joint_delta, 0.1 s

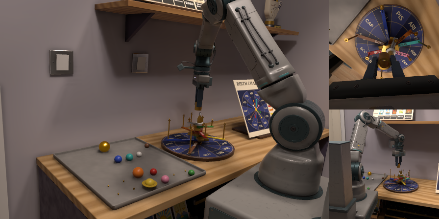R joints -9 33 -49 99 29 62 84, 512 -229 201, 0 1 -100, 72 -69 -1, 28. Torso joints 507. Base. Camera -127 722 423, 64 -74 -22, -75 -66 6

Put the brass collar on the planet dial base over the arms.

R538521510475511503475473 B500500500
